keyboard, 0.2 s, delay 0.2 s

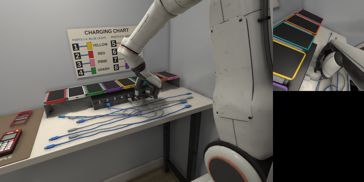R 20 327 736, -26 95 15, 92 19 34, 0, tips 24 54 154, 26 80 156, 9 61 101, -14 58 88, -31 56 80. Base. Camera 343, -2 36 93, 100 7 0

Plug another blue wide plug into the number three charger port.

> d3 r28 s14 q1 z3 middle 0 0 1
